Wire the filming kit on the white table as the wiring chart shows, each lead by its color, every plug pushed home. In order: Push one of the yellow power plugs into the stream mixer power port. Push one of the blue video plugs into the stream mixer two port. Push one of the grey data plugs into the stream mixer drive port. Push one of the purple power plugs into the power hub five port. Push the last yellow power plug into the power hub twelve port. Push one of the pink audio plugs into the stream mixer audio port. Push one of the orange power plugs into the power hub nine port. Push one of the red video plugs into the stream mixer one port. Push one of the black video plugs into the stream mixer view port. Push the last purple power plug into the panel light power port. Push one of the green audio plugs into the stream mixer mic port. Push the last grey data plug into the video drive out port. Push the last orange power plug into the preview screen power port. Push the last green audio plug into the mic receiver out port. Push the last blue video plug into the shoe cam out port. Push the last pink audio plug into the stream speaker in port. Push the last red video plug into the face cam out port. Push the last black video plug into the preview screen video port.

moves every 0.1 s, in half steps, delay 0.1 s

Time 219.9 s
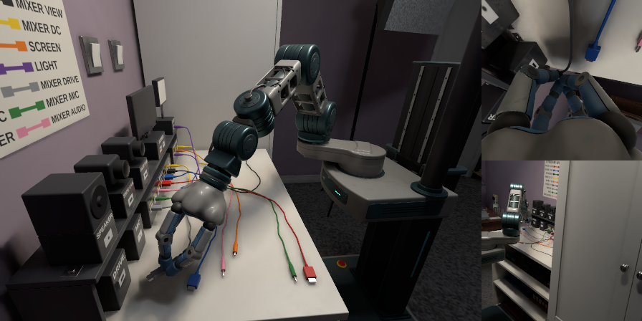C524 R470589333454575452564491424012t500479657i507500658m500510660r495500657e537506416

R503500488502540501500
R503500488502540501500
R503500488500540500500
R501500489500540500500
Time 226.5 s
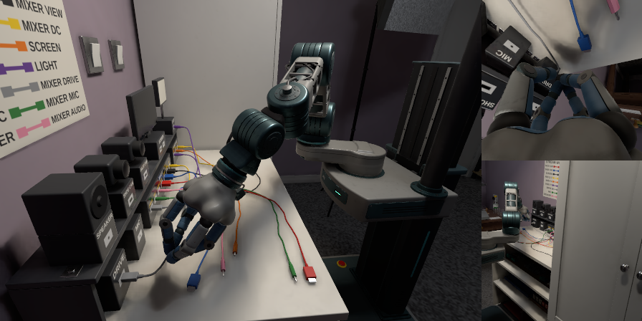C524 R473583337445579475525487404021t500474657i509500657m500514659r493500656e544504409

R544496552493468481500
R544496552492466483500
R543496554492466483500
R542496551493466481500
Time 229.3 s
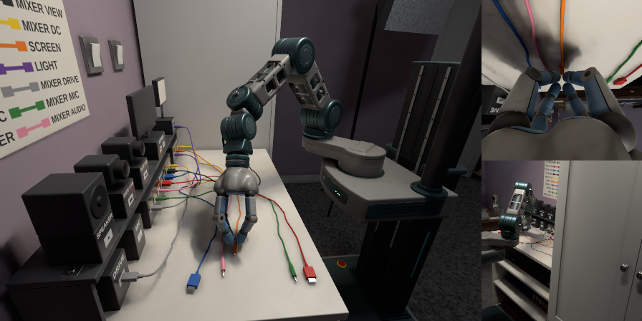C524 R498598362498583444568461439013t500484657i516500658m500515657r485500658e538501441

R503520499
R501512498
R499504502
R499502502
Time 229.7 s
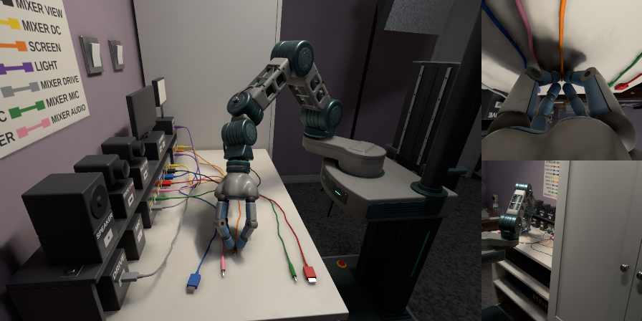C524 R499601362498583444569461439012t500484657i516500658m500515657r485500658e537503440

hold
Rt500501501
Rt500505500i495500500m500495500r506500499
Rt500505500
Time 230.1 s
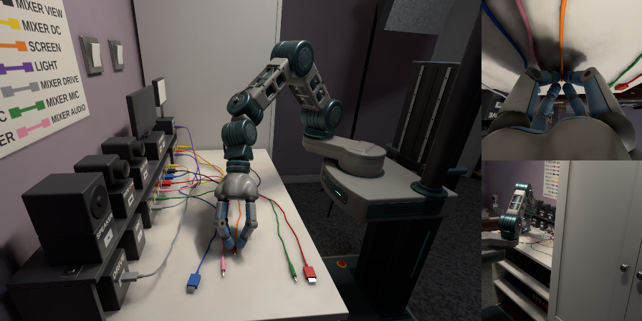C524 R499601362498583444569461439012t500485658i515500657m500515657r485500658e537503440

Rt500506500i495500500m500495500r506500500
Rt500507499i493500499m500495500r505500500
Rt500508499i492500499m500494500r506500500
Rt500505498i495500498m500497499r503500499
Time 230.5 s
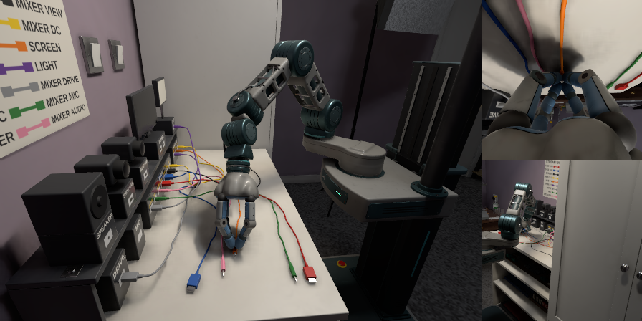C524 R499601363498583444568461439005t500488659i514500659m500512659r489500659e537503440

Rt500519489i474500484m500476485r525500485
Rt500532477i456500465m500458465r543500465
Rt500540468i447500448m500450449r551500448
Ri448500448m500451450
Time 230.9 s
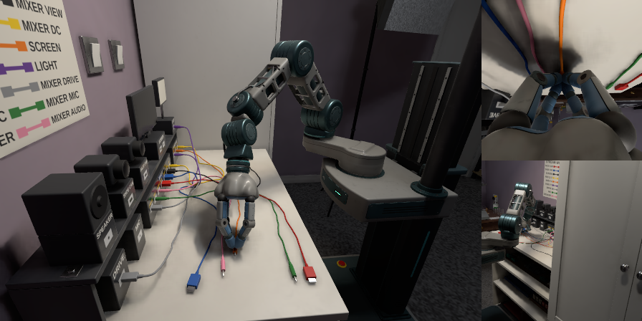C524 R499601363498583444568461439000t500489659i512500659m500508658r492500658e537503440

R501498498m500452451
R501490498
R501476498t500538470i450500452m500454455r548500453
R500460500t500533476i455500461m500459464r543500462
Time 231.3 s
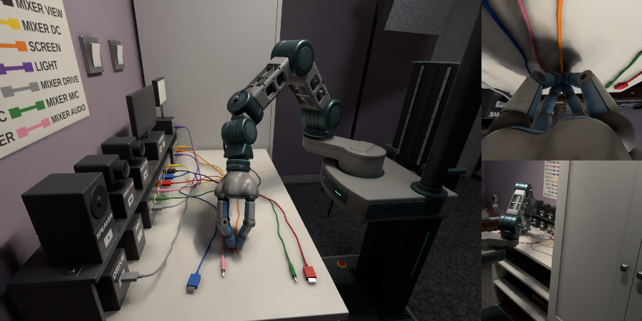C524 R499600362498583444568461439000t500489659i512500659m500508657r492500658e538502440

R500462500t500529481i461500470m500465472r537500471
R500478500t500523486i468500478m500472480r530500479
Ri469500480m500473482r529500481
R498500499t500523487
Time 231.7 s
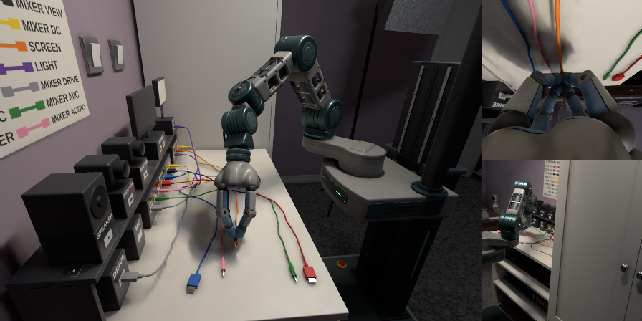C524 R499593363498583444569461439000t500489659i512500659m500508658r491500659e540500442

hold
R499494502
R498468514500510500500
R492440532503520499500
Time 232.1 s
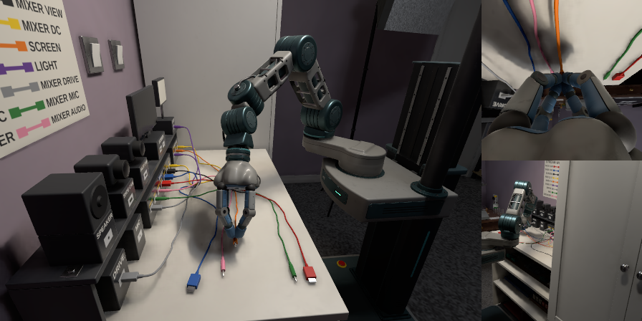C524 R498592363497583444568461438000t500489660i512500659m500509658r491500659e540499442

R489432546503528499500t500524485i466500477m500470479r532500477
R488442554503534499500t500528482i462500472m500465474r536500472
R486448558503538499500t500531478i457500466m500461468r541500466
R485448559504538497500t500534474i454500460m500458462r544500460
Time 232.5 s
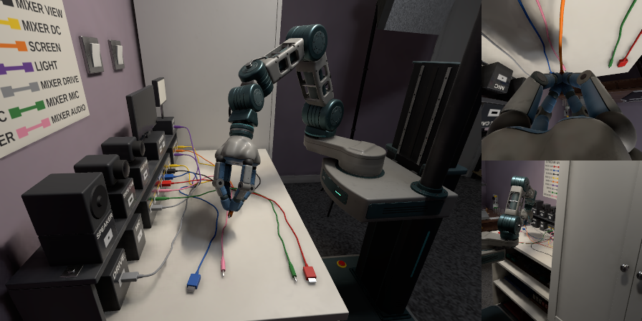C524 R496579373486584447552461424000t500489659i512500659m500508658r491500659e549492450

R483448559505538498500t500537471i450500454m500455456r547500454
R483450559505538498500t500539468i448500448m500452451r550500449
R480458561503538499500
R470470568503538499500
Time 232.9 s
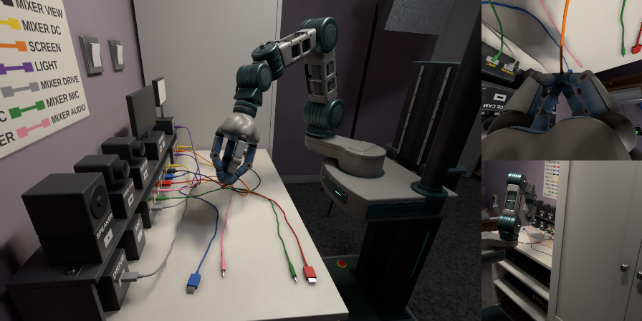C524 R492568386473585455529463412000t500490659i512500659m500508657r492500658e558487459

R460482572503538499500
R453490575502538501500
R452494579500538500500t500536472i452500456m500456459r546500457
R451496581500538500500t500531478i457500465m500462468r540500466
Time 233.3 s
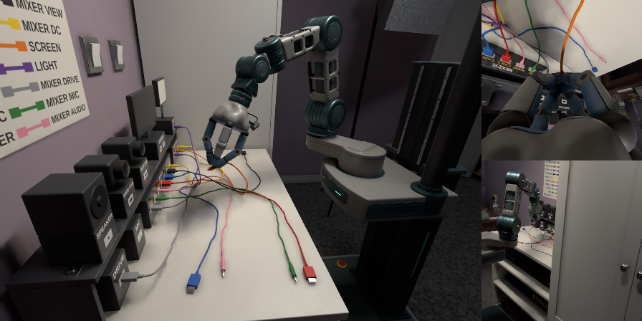C524 R483565402462586465503463407000t500490659i512500659m500508657r492500658e563485464

R449496580502538501500t500526483i464500474m500469477r534500475
R448496577502538501500t500522486i469500479m500473481r529500480
R450494578500538500500
R449494580500538500500
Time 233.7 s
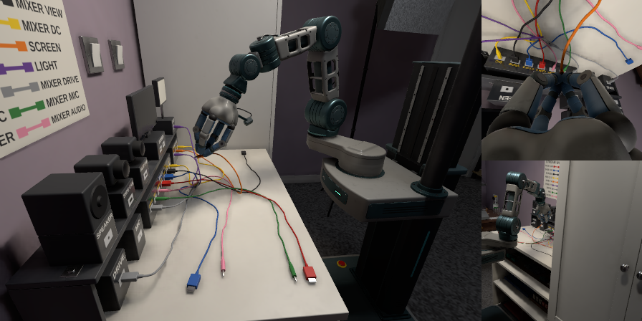C524 R472564419454586477477464410000t500489659i512500659m500508658r491500659e563485466

R449496580502538501500
R448498577502538501500t500524485i466500477m500470479r532500477e479512501
R444500573500536500500
R438502566500532500500i467500477m500471479r531500478
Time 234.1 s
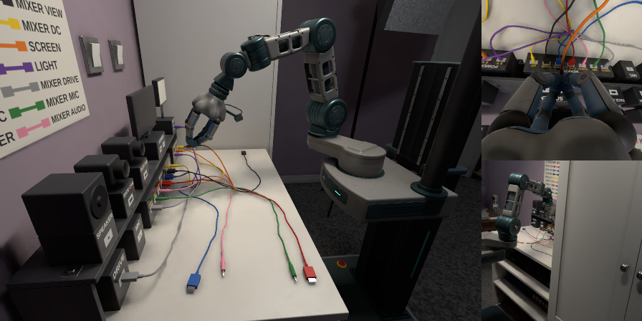C524 R461563436450586491453464420000t500489659i512500659m500508658r491500659e559487467

R431508538502522501500t500522486i469500479m500473481r529500480
R433512511t500526483i464500474m500468476r534500474
R453508498t500529480i460500469m500464471r538500469
R472502498t500532476i456500463m500460465r542500463
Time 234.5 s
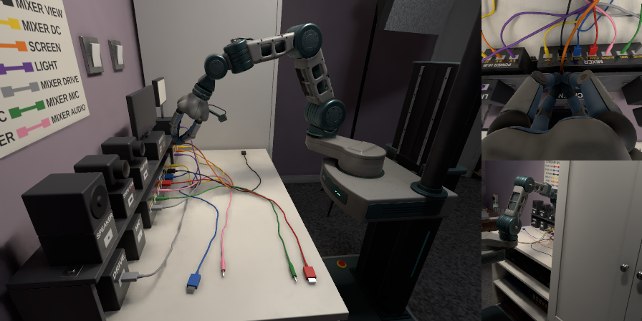C524 R447565443449586498442464426000t500489659i512500659m500508658r491500659e549490464

R486498498499500502500t500532477i456500464m500460466r542500464
R488498497t500527482i463500473m500467475r535500473
R490500498t500522487i469500480m500473482r529500480
R490500498
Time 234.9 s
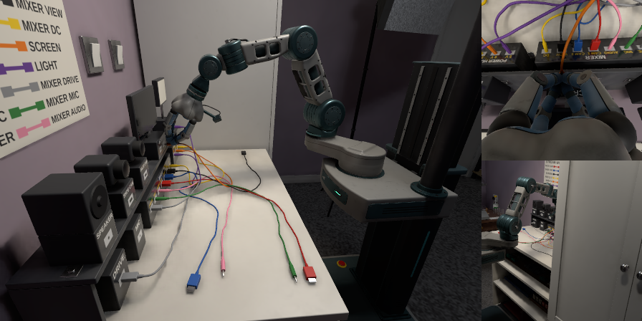C524 R444565443449586498442464427000t500489659i512500659m500508658r491500659e545492463

R489498499
R487498499t500524485i466500477m500470479r532500477
Rt500528482i462500472m500466474r536500472
Rt500531478i458500466m500461468r540500466
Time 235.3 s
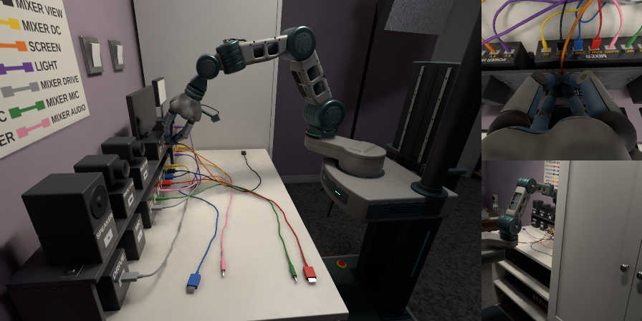C524 R443565443450586498442464427000t500489659i512500659m500508658r491500659e543493462

R492500498t500534475i454500460m500458462r544500460
Rt500537471i450500454m500455456r547500454
Rt500539468i448500448m500452451r550500449
hold
R488498497
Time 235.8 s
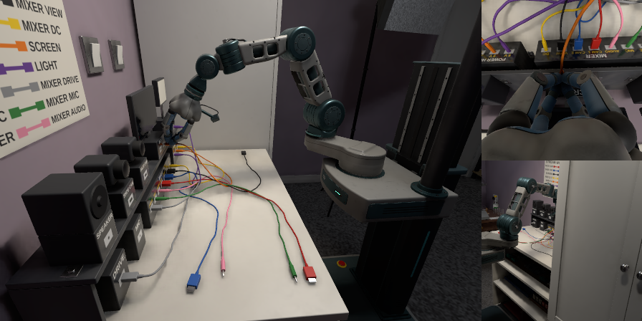C524 R442565443450586498442465427000t500490659i512500659m500507657r491500659e543493462

R484498497
R481498498
R481498498500500504500
R479498497
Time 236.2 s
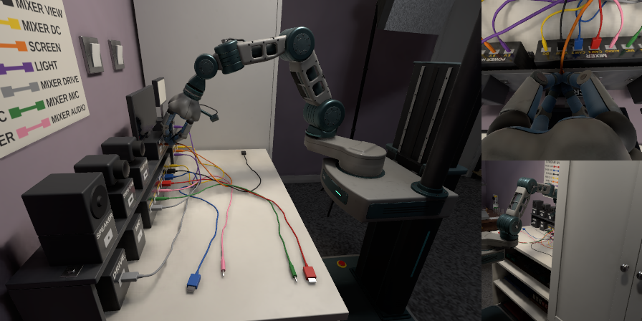C524 R442565443450587498442465426000t500490659i512500659m500507657r491500659e542493462

R481500498
hold
R489498499
R498500499
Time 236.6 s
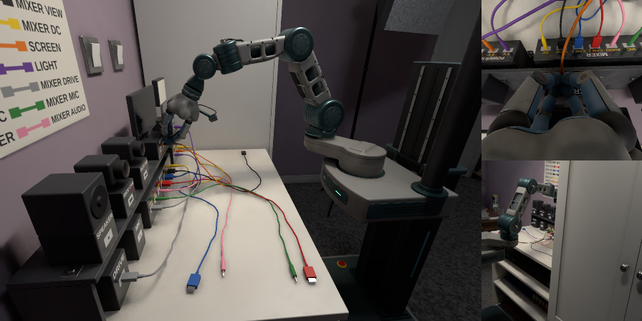C524 R441565443450587498442465426000t500490659i512500659m500507657r491500659e541493461

R503500499
hold
Rt500538470i450500452m500454455r548500452
Rt500533476i455500461m500459464r543500462
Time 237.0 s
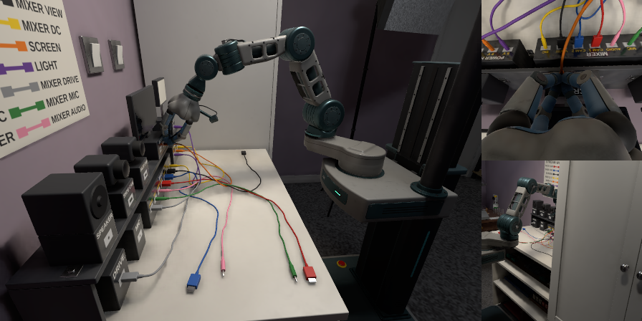C524 R441565443449586498442464427000t500490659i512500659m500507657r491500659e542493462

Rt500528481i461500470m500465473r537500471
Rt500509494i486500492m500469477r534500475
Rt500486499i505500500
Rt500487498i507500500
Rt500489500i506500500
Rt500501500i501500499
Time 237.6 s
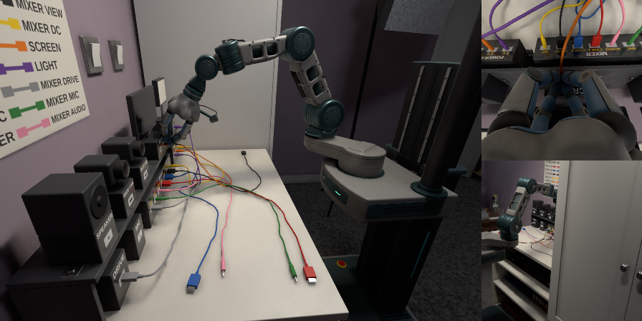C524 R441565443448586498443464426008t500480658i516500659m500508658r491500659e543493462

Rt500506500i498500499
Rt500506500
hold
Ri498500500
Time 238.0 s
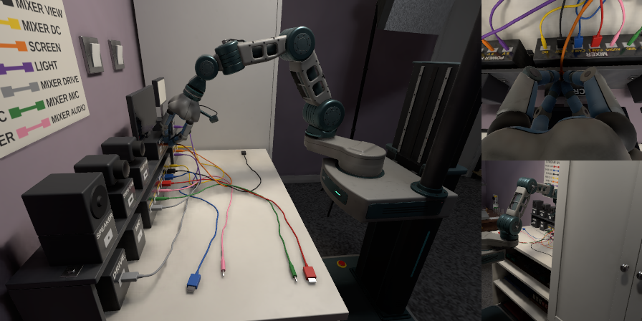C524 R441565443448586498443464426006t500482658i517500658m500508658r491500659e543493462

Ri497500499
Ri496500499
Ri495500498
Ri495500498
Ri498500499
R505494503t500501499i501500499m500508499r494500498
R514482502m500509500r492500499
R537472497500498500500t500501500
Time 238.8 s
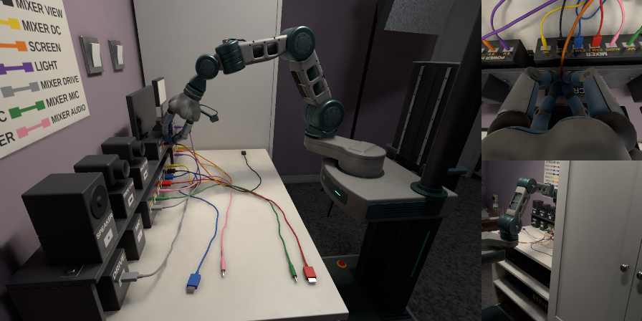C524 R442564443448586498443464427008t500484657i515500658m500511657r489500658e543492462

R566466487500492500500
R578478470500482500500
R573498448500472500500
R564516431498466499500
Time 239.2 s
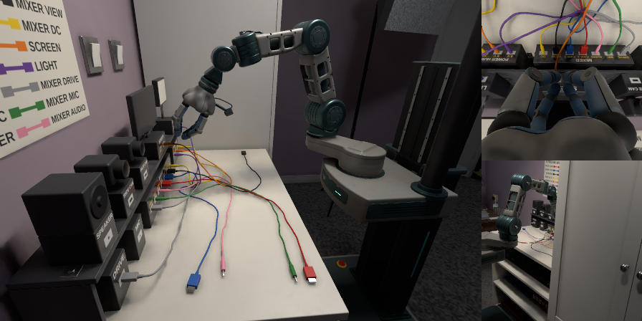C524 R455559439448585493450463422013t500484658i516500657m500517658r483500658e554488465

R562520425498464499500
R561518427498462499500m500499500r501500500
R561518427500462500500
R561518427498462499500
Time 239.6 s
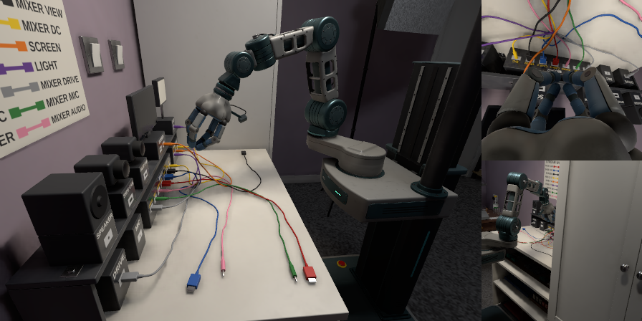C524 R468563423452585479472463411013t500485658i516500657m500516658r484500658e561486466

R561518427498464499500
R561518427498464499500
R559518426497462501500
R559518426497462501500
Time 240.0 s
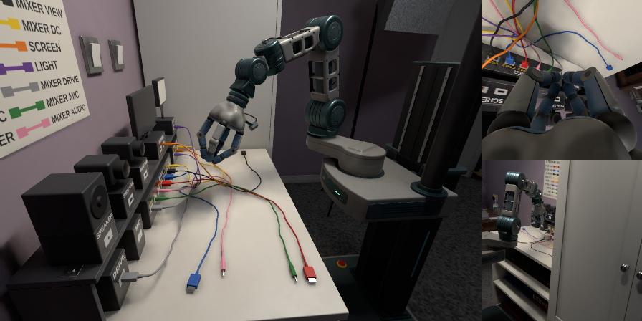C524 R482567406459585467497462407012t500485658i516500657m500516658r484500658e564485466

R561518427498462499500
R561520427500464500500
R561518427500464500500
R559518426498464499500
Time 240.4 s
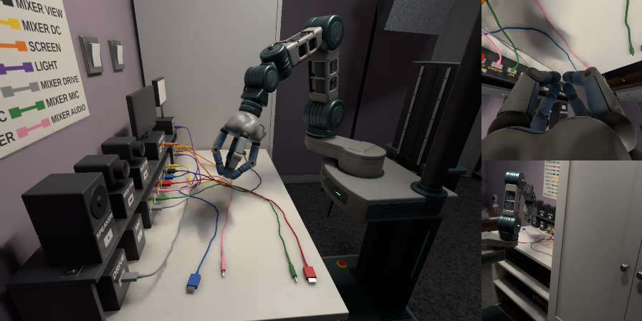C524 R495571390469584456522462410012t500485658i516500657m500516658r484500658e564485463

R559518426497462501500
R559520426497462501500
R559518426498464499500
R559518426498464499500e486516465
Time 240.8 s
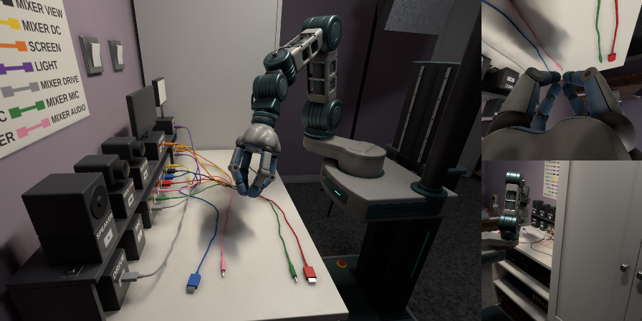C524 R508575374482584448546461420012t500485658i516500657m500516658r484500658e561486457

R559518426499464502500e487518463
R561518427499464502500
R560518424498462499500
R551530429498466499500
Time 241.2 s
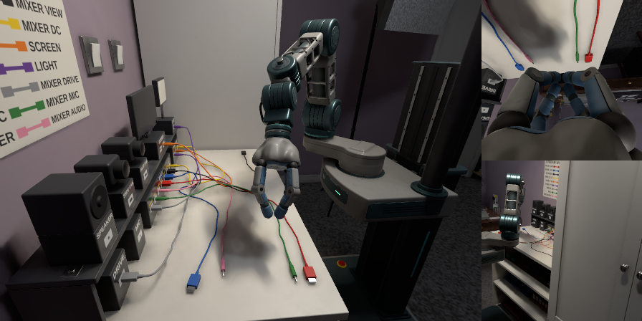C524 R521579358496584445566461435012t500485658i516500657m500516658r484500658e557489449

R542544438497474501500
R530542455497484501500
R515522478
hold
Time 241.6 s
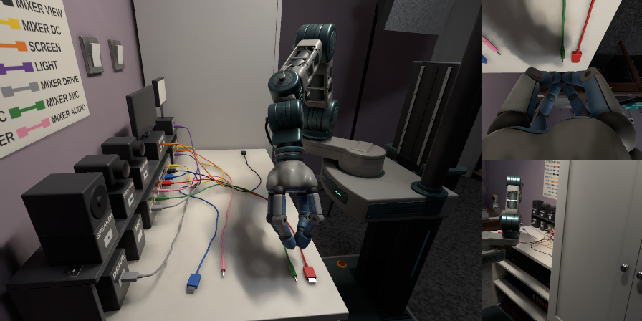C524 R530587347505583445576461448012t500485658i516500657m500516658r484500658e552493437

R501498503500500500500
hold
hold
R499538502500498500500
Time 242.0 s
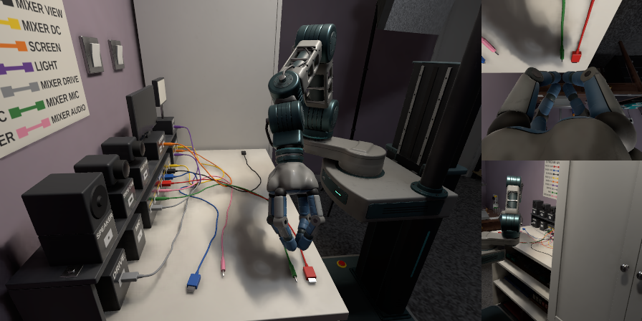C524 R530587347505583444576461448012t500485658i516500657m500516658r484500658e552493437

R500572500
R500566500500498500500
R502536501
R501522503
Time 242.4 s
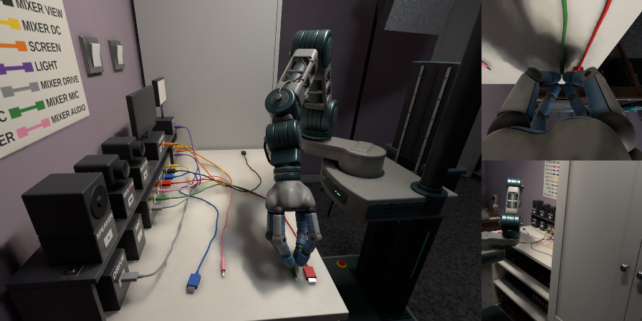C524 R530598347506583445576461449012t500485658i516500657m500516658r484500658e549497432

R500520500
R500512500
hold
R499500502
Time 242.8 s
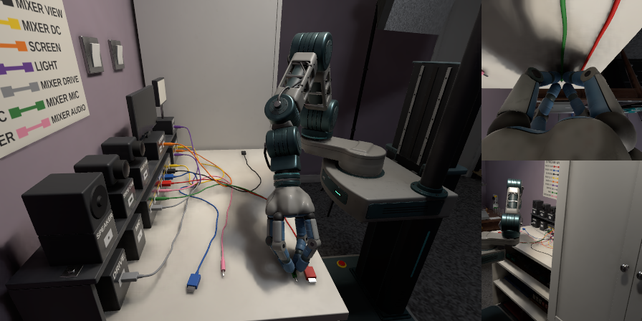C524 R530601347506583445576461449012t500485658i516500657m500516658r484500658e548498430

hold
hold
R500500500t500506500i496500500m500495500r505500500
hold
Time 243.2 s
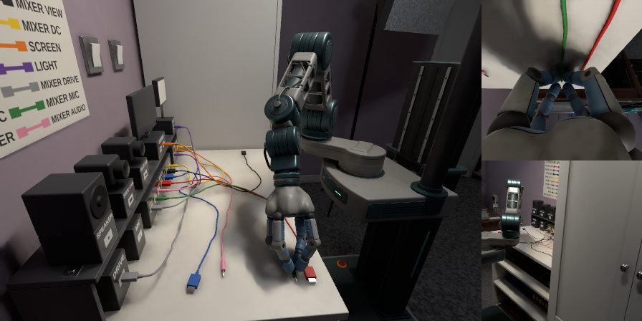C524 R530601347506583445576461449012t500485658i515500657m500516658r484500658e548498430

Rt500506500i495500501m500494500r506500500
Rt500507499i494500500m500494500r506500500
Ri493500499m500494499r507500499
Rt500505497i493500497m500495497r506500497
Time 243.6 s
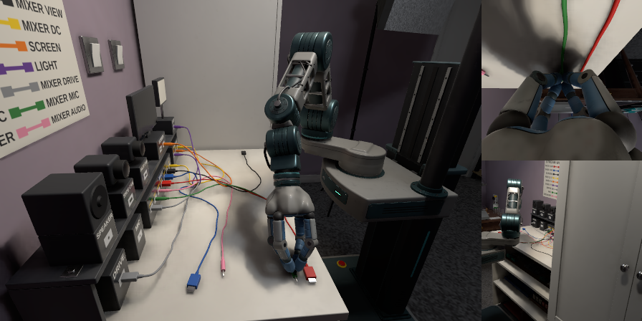C524 R530601347505583445576461449003t500489659i513500659m500511659r488500659e548498430

Rt500519488i473500482m500474482r527500482
Rt500531476i457500462m500458463r543500462
Rt500538469i450500450m500452451r549500450
Rt500537470i450500451m500454454r547500452
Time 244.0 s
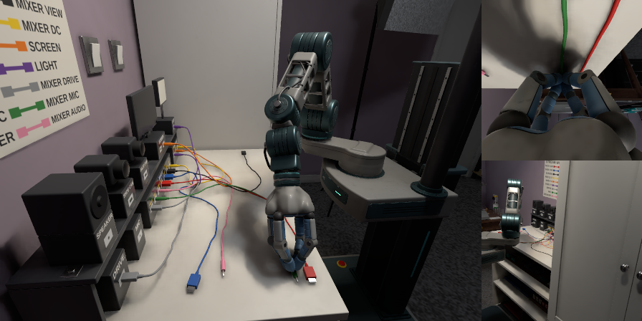C524 R530601347505583445576461449000t500490659i512500659m500508657r491500658e548498430

Rt500532475i455500460m500460463r542500461
Rt500527481i461500469m500466472r536500470
Rt500523486i467500477m500472480r530500478
Rt500520487i470500480m500475483r527500481
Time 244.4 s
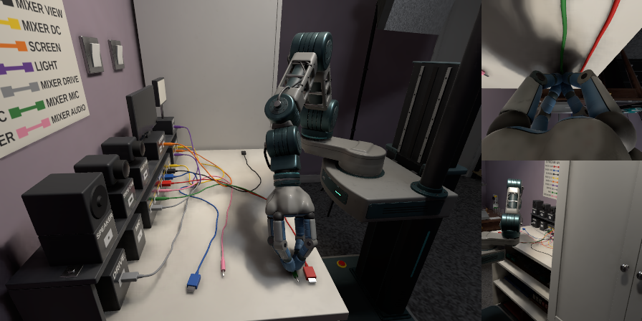C524 R530601347505583445576461449000t500490658i512500659m500507657r491500658e548498430

Rt500524484i465500475m500470478r532500476
Rt500528481i461500469m500465472r537500470
R500500500t500525483i464500473m500468476r534500474
R500492500t500522486i469500478m500473481r529500479
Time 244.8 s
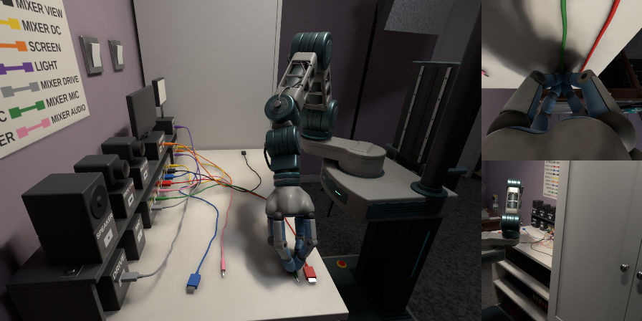C524 R530601347505583445576461449000t500490658i512500659m500507657r490500658e548498430

R500482500t500520488i471500481m500476484r527500482
R500464500m500476483
R500458500
R500472500
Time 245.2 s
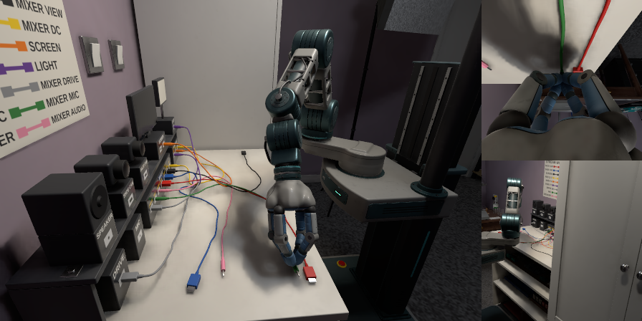C524 R530596347505583444576461449000t500490658i512500659m500508657r490500658e549497432

hold
hold
R488478503500510500500
R477456507501522498500
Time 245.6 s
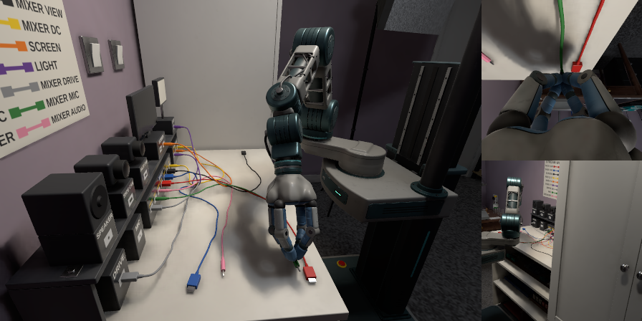C524 R530593347505583445576461448000t500490658i512500659m500508657r490500658e550495434

R467460513501530498500t500522486i469500478m500473481r529500479
R462478515503534499500
R457488515503538499500i469500479
R460486514503538499500i469500478e515498511
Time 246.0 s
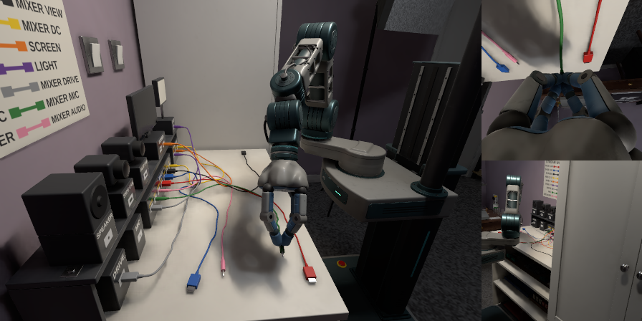C524 R522586350493584446562461432000t500490658i512500659m500508657r490500658e553492438

R460486514503538499500t500525483i464500473m500469476r534500474
R459486516503538499500i465500474
R458486514503538499500t500522486i469500478m500473481r529500479
R458486514504538500500t500521487i469500479m500474482r529500480
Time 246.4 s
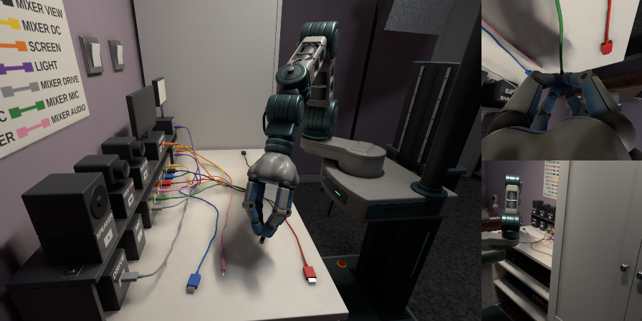C524 R513583353480585451540461417000t500490658i512500659m500507657r490500658e555491440

R457486515504538502500t500522486i469500478m500473481r529500479
R457488515502538501500t500520488i471500481m500476484r527500482
R458486514503538499500t500523485i466500476m500471479r532500477
R458488514503538499500i467500476r531500477
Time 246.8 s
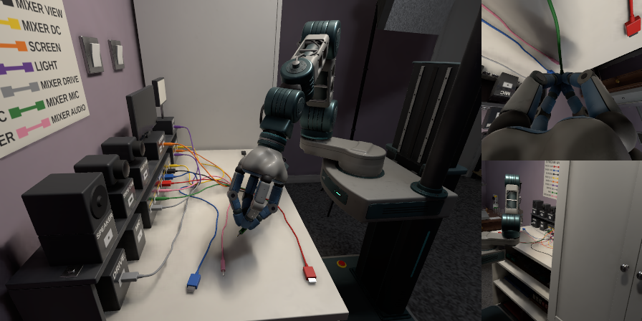C524 R503580357468586460515463408000t500490658i512500659m500508657r490500658e556491438

R455494512503536499500t500522486i469500478m500473481r529500479
R448500511502538501500t500521487i469500479m500474482r529500480
R441508508502538501500t500520488i471500481m500476483r527500482
R438518504502538501500t500522486i469500478m500473481r529500479
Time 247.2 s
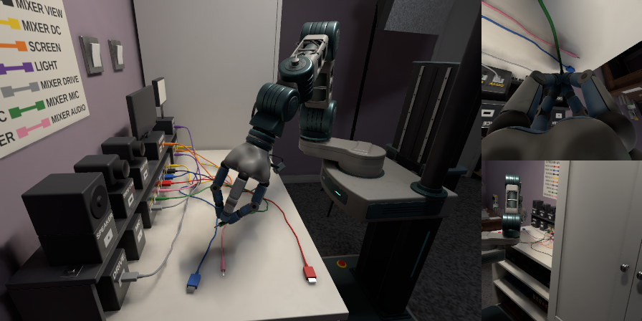C524 R493580359459586472489464407000t500490658i512500659m500508657r490500658e554492434

R434522504500538500500t500521487i469500479m500474482
R434522504500538500500t500523485i466500476m500471479r532500477
R434520504501538503500i467500476r531500477
R435522502501536503500r532500477
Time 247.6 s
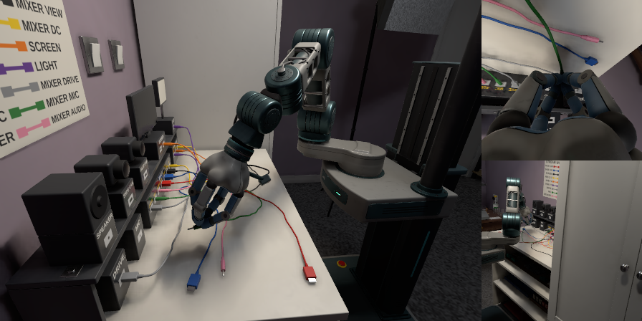C524 R478584361453587485463465414000t500490658i512500659m500507657r490500658e547497424

R428524502499536502500t500527481i462500470m500467473r536500471e461542451
R421526503500532500500t500526482i462500471m500467474r536500472e454548452
R423524499500520500500m500467473r536500471
R434518495499508502500t500530478i458500465m500463468r540500466
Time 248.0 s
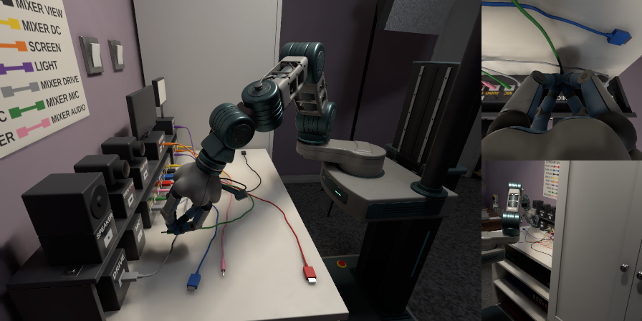C524 R463589361451587497443465425000t500490658i512500659m500507657r490500658e539505414

R455508497t500533475i454500459m500459462r544500460
R473500496t500536471i451500453m500456457r547500454
R486498498t500535472i452500454m500457458r546500455
R489500499t500531478i457500463m500462467r541500464
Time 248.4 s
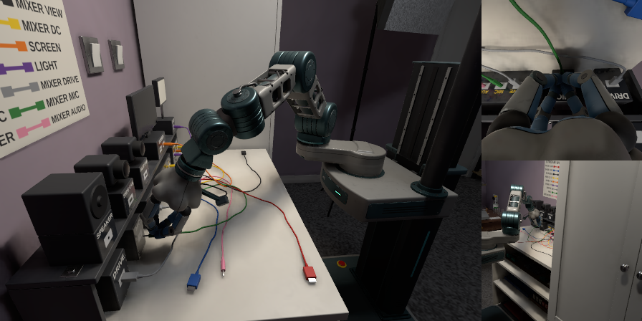C524 R454591361450587498442465426000t500490658i512500659m500507656r491500658e533510410

R489498499t500526483i463500472m500469475r535500473
R489498499t500521487i470500479m500476482r528500480
R489500499t500520488i471500481m500477484r527500482
R489500499t500523485i467500476m500472479r532500477
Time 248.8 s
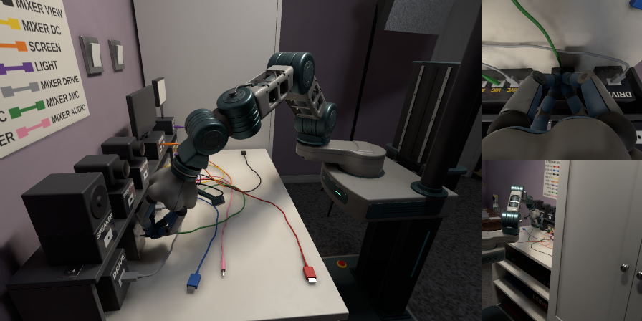C524 R452591361450587498443465426000t500490658i512500659m500507656r490500658e531511409

Rt500527481i462500470m500467473r536500471
Rt500530478i458500465m500463468r540500466
Rt500533475i454500459m500460463r544500460
Rt500535471i451500453m500457457r547500454
Rt500537469i450500450m500455454r548500451
